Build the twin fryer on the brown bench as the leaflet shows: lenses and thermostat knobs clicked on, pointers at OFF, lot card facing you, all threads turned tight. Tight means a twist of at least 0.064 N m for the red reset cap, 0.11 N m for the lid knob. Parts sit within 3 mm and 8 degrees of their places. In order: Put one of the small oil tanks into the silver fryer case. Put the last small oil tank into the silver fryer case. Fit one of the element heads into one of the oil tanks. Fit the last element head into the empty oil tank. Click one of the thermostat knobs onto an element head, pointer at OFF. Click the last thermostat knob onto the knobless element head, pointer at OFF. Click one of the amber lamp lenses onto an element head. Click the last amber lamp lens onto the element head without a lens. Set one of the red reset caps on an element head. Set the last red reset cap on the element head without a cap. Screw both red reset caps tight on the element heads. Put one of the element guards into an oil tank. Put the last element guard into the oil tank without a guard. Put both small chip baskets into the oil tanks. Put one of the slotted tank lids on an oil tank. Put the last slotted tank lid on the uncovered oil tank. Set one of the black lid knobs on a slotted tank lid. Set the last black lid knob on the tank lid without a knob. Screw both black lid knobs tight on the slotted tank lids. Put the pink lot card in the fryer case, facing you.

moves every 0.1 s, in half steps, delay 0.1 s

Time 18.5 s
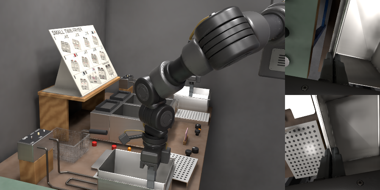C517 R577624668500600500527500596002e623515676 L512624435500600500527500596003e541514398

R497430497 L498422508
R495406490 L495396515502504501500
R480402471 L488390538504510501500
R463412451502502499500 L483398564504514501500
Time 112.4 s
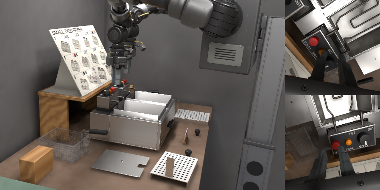C517 R485587631496600501478500402023e534495663 L474589571498600498562500421023e471486521

R553532533500432508500e547506560 L540540397493420504500
R555540533499430510500 L542542396493420504500
R555540531499430510500 L540542395491420503500
R554542529497432510500 L540542395491420502500
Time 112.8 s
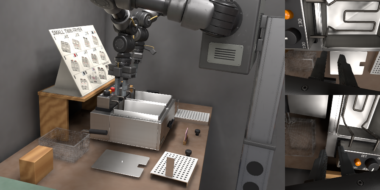C517 R493593637491600498518500402023e541496671 L481596553497600493591500458023e467490513

R552542528495432509500 L538542395491422502500
R551544530495432509500 L540542395489420501500
R551544530494432506500e554524543 L541540398490422499500e489542434
R553544531494432506500e551518538 L542540396492420498500e493546419
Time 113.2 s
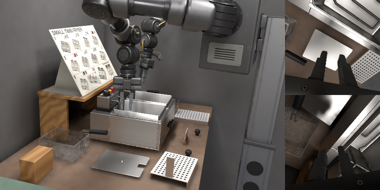C517 R505602643488599490564500423023e554502684 L490605531503599486599500516023e463501498

R551544530494434505500 L542540396492420498500
R551542526495436503500 L543542394493420496500e503560386
R545538524498442501500e539536524 L540540395495422496500e513558374
R535532521498452501500 L540538397497424497500e526558359
